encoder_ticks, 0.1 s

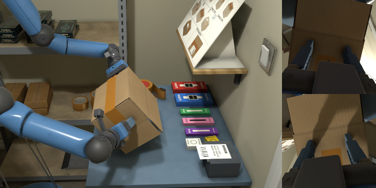R joints 16 14 63 70 -83 38, 551 -135 176, 29 89 -35, -80 2 -60, 71. L joints 17 17 58 69 -87 35, 553 146 174, 24 -90 -36, 80 -2 60, 71. Torso joints 844. Base. Camera 569 -975 834, 5 85 -53, 100 -5 1
2232,2204,2764,2849,1098,2479,71,2246,2243,2705,2835,1060,2446,71,844,0,0,2048

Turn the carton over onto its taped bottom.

2234,2166,2781,2914,1116,2305,70,2259,2204,2722,2908,1079,2274,70,844,0,0,2048
